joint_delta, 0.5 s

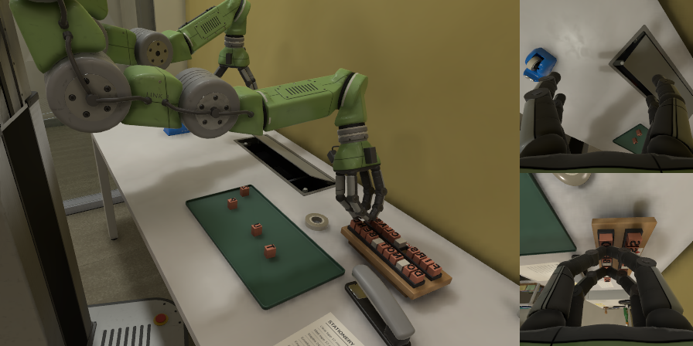R joints -17 11 54 30 12 -118 40, 596 -165 86, 11 -45 -89, 97 24 0, 0, tips 18 -6 147, 18 7 147, -18 6 147, -18 -6 147. L joints 34 -23 87 49 118 150 -126, 409 422 161, 0 0 -100, 86 -50 0, 126, tips 18 74 147, 18 -74 147, -18 -74 147, -18 74 147. Torso joints 684. Base. Camera 233 -716 504, 21 85 -48, 98 -21 6

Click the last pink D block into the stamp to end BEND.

R501501474498483534492500t500519489i500474483m500472482r500528482 L497506497496499500503500
